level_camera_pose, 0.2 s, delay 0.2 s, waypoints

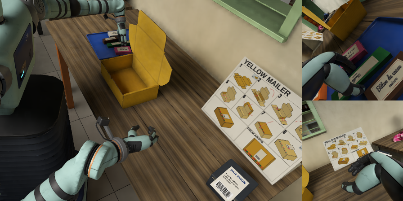R 44 553 430, 13 42 90, 99 0 -15, 26, tips 13 20 104, 18 58 105, 4 59 105. L -88 755 1221, 0 100 0, -44 0 90, 41, tips 13 -13 105, 17 -66 105, 4 -66 105. Base. Camera 776, 8 70 71, 99 -12 0
R511638358513542590599500485026t500500500i500500500m500500500 L478689555500600500456500590041t500500500i500500500m500500500 B500500500

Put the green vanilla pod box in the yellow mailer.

R511638358513542590599500485025i501500500m500499500 L478689555500600500456500590032t500495500i500505500m500505500
